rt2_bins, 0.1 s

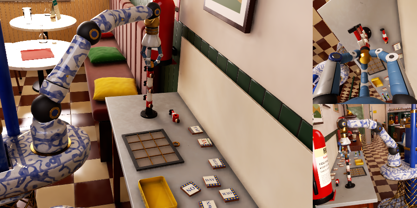R 587 131 281, 0 0 -100, 33 -94 0, 24, tips 0 -20 145, 17 10 145, -18 9 145. Base. Camera -140 -1165 841, 45 76 -46, 87 -49 4

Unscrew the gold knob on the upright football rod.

0 128 128 128 128 128 170 239 128 128 128 128 128 129 127 128 129 128 128 128
